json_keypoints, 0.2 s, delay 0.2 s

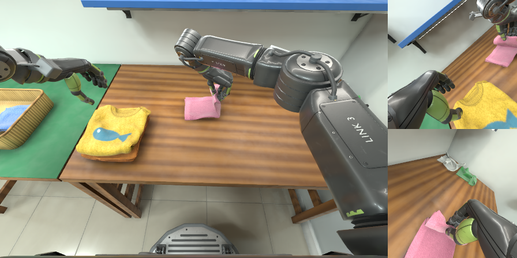R 594 -89 83, 9 0 -100, 7 -100 0, 1, tips 15 36 124, 21 51 126, 4 51 127, -13 47 121, -28 49 109. L 484 287 175, 15 -12 -98, -95 27 -17, 49, tips 15 -15 124, 21 -79 125, 4 -79 125, -12 -80 121, -27 -82 109. Base. Head 0 52. Camera 98 2 489, 62 0 -78, 0 -100 0
{"right": {"points": [583.2, -89.5, 202.7, 593.4, -78.7, 83.2, 594.8, -99.3, 83.2], "thumb": [14.9, 35.8, 124.2], "index": [21.4, 51.4, 126.0], "middle": [4.1, 51.5, 127.4], "ring": [-13.0, 47.4, 121.3], "little": [-28.0, 49.3, 109.3]}, "left": {"points": [466.6, 300.9, 292.4, 451.5, 296.1, 168.6, 517.1, 277.4, 180.6], "thumb": [15.0, -14.7, 124.2], "index": [20.8, -78.9, 125.3], "middle": [3.9, -79.1, 125.3], "ring": [-12.2, -80.2, 121.3], "little": [-27.1, -81.9, 108.7]}, "base": [0.0, 0.0, 0.000], "head": [-0.001, 0.899]}

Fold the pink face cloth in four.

{"right": {"points": [580.7, -60.8, 198.1, 590.9, -50.3, 78.6, 592.3, -70.2, 78.6], "thumb": [20.9, 76.9, 101.9], "index": [18.4, 26.4, 113.0], "middle": [5.2, 35.4, 118.2], "ring": [-13.0, 47.1, 121.1], "little": [-27.9, 49.9, 109.3]}, "left": {"points": [466.6, 301.1, 292.4, 451.4, 296.3, 168.5, 517.1, 277.6, 180.6], "thumb": [15.1, -14.4, 124.2], "index": [20.7, -79.0, 125.3], "middle": [3.9, -79.1, 125.4], "ring": [-12.3, -80.0, 121.3], "little": [-27.0, -81.8, 108.8]}, "head": [0.001, 0.899]}
